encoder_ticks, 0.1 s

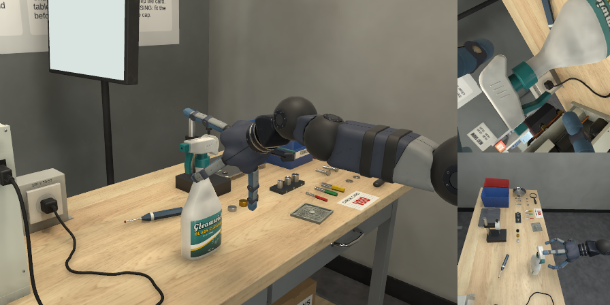R joints 31 7 95 17 -44 -115, 427 -344 230, 59 -60 -54, 53 79 -30, 100, tips 0 -58 147, 115 0 129, 0 58 147, -115 0 129. Torso joints 610. Base. Camera 297 534 535, 11 -95 -31, -99 -13 2
2403,2124,3130,2240,1550,743,100,0,-58,147,115,0,129,0,58,147,-115,0,129,610,0,0,2048

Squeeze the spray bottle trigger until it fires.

2402,2178,3054,2239,1571,750,101,0,-58,147,115,0,129,0,58,147,-115,0,129,610,0,0,2048
